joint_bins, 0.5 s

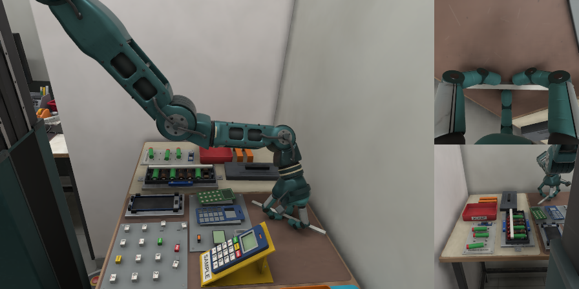R joints 4 31 55 -35 -68 -104, 585 -85 -14, 7 6 -100, -34 94 4, 25, tips 0 -19 135, 17 10 135, -20 11 136. Torso joints 742. Base. Camera 280 -575 496, 17 87 -46, 99 -16 5

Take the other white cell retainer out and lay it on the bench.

128 124 157 133 107 113 63 128 129 127 127 127 128 129 128 128 128 128 128 128
